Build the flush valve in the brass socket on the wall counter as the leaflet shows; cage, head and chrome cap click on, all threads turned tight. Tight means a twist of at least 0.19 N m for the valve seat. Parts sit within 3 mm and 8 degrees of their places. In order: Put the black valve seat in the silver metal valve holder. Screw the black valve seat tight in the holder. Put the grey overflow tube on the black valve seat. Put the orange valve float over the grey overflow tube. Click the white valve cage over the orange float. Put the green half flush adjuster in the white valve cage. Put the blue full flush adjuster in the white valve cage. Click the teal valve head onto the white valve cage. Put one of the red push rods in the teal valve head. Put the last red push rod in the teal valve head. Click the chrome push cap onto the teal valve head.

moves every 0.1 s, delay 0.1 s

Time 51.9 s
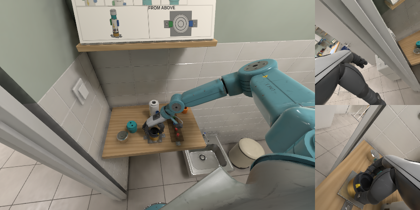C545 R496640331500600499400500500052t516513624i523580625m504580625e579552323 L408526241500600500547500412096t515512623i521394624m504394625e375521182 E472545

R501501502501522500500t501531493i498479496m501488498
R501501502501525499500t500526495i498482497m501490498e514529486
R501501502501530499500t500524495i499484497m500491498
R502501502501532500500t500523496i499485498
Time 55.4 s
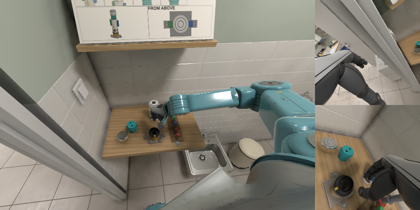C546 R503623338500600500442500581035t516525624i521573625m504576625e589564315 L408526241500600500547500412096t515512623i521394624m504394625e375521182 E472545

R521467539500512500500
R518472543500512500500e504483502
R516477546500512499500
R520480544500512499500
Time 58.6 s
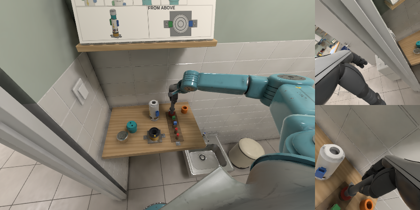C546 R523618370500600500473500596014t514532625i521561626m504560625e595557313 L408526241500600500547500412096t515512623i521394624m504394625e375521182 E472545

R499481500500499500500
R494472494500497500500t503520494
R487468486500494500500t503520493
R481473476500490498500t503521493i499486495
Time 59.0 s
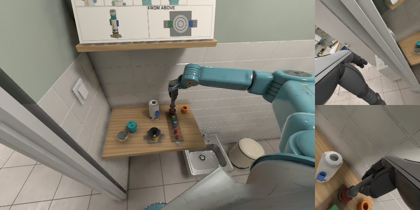C546 R521609368500600500470500595013t514532625i521560626m504560625e596554314 L408526241500600500547500412096t515512623i521394624m504394625e375521182 E472545

R476480467500487496500i499485495
R475487461500485495500t503521493m501493498
R476492460500484494500t503523491i500483493m501493497
R475495462499484493500e484499510
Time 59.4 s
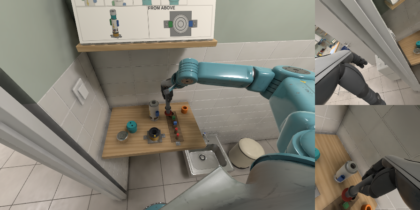C546 R512601353506600501452502587013t514532625i521560626m504560625e594552315 L408526241500600500547500412096t515512623i521394624m504394625e375521182 E472545

R473496466498484493500e477498513
R471499470498484494500t504524492i498485494e474500513
R470503473498485494500e470502513
R471506476498485494500
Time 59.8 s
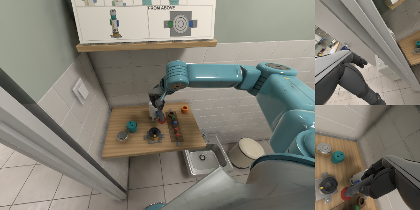C546 R500600339515599502433509573013t514532625i523559626m505560625e585552320 L408526241500600500547500412096t515512623i521394624m504394625e375521182 E472545

R473510479497485494500
R479510484497488495500
R485508489498491496500
R492505494499495498500t506524491
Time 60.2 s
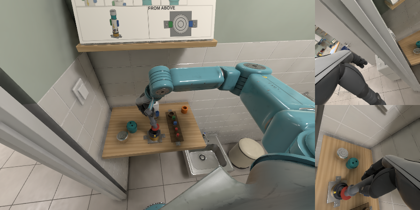C546 R490604331523597502421517558013t514532625i522559626m505560625e572554324 L408526241500600500547500412096t515512623i521394624m504394625e375521182 E472545

hold
hold
hold
R502504499501500501500
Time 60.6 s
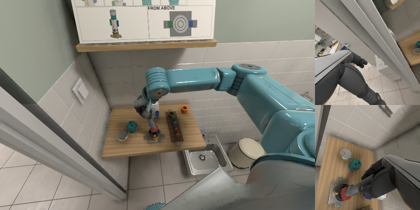C546 R489605330524597502419519556013t516532625i523560626m505560625e570555325 L408526241500600500547500412096t515512623i521394624m504394625e375521182 E472545

R503507499502500501500
R502509499
R501509500
R500508500
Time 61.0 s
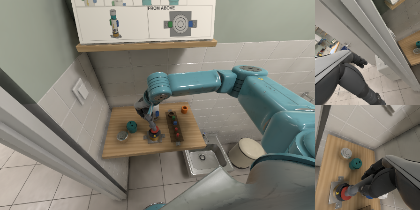C546 R490608330523597504419517556013t516532625i523560626m505560625e571556325 L408526241500600500547500412096t515512623i521394624m504394625e375521182 E472545

R499505500
R497503500
R496502500
R499502500500500502500
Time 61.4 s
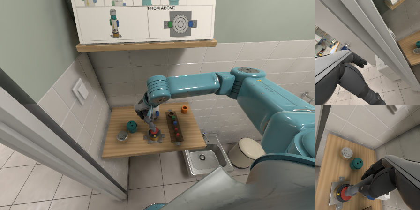C546 R489610330523597504419517556013t516532625i523560626m505560625e571558324 L408526241500600500547500412096t515512623i521394624m504394625e375521182 E472545

R503503500500500504500
R508502500499500507500
R512502501499500509500
R514502502499500511500
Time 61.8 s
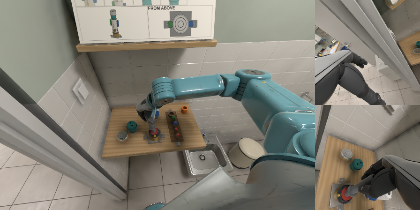C546 R491611330516599503418511556013t516532625i522560626m505560625e575559323 L408526241500600500547500412096t515512623i521394624m504394625e375521182 E472545

R513502502499500511500
R511502501499500509500
R508502501499500507500
R505502501499500504500
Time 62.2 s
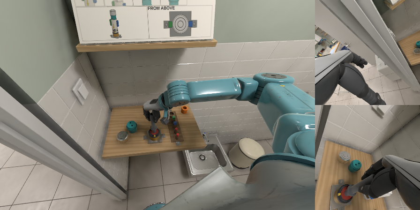C546 R495612331501600502417500556013t516532625i522560626m505560625e587559318 L408526241500600500547500412096t515512623i521394624m504394625e375521182 E472545

hold
hold
hold
Rt502512497i498492498m500496499
R500501500500501500500t500501500i500499500m500499500
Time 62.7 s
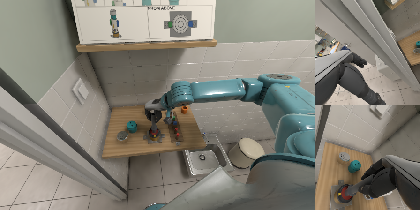C546 R496612331499600502417498556013t516532625i522560626m505560625e590559316 L408526241500600500547500412096t515512623i521394624m504394625e375521182 E472545

Rt500499500i500501500m500501500
R500500500t500499500i501501500m500502500
R500491500t500499499i500502499m500503499
R500479500t500498500i500503500m500503500
